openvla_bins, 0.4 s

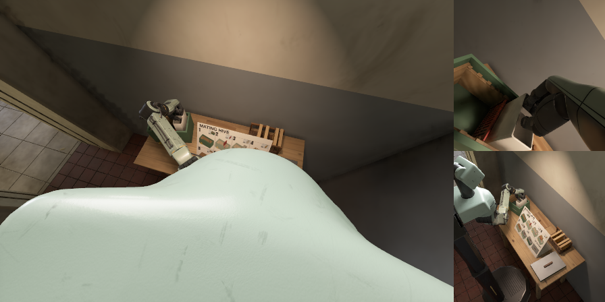R -296 -214 928, 23 34 91, 9 -94 33, 9, tips 20 41 149, 31 68 151, 9 70 150, -14 51 67. Base. Camera 966, 0 -40 -91

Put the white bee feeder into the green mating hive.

128 144 164 129 128 128 0 128 128 128 128 128 128 128 128 128 128 128 128 128 128 128
